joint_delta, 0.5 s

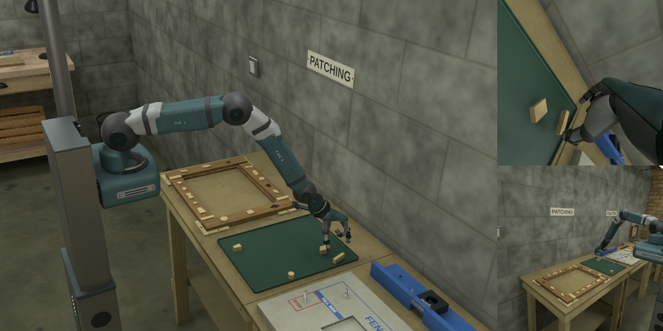R joints 25 73 76 -10 -30, 673 -285 65, -1 -32 -95, 100 -2 0, 43, tips 15 7 124, 15 86 125, 6 43 74. Torso joints 862. Base. Camera -254 -1377 1073, 42 78 -46, 88 -47 0

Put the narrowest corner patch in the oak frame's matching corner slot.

R513503497497493499t500500500i500500500m500500500 B500500500
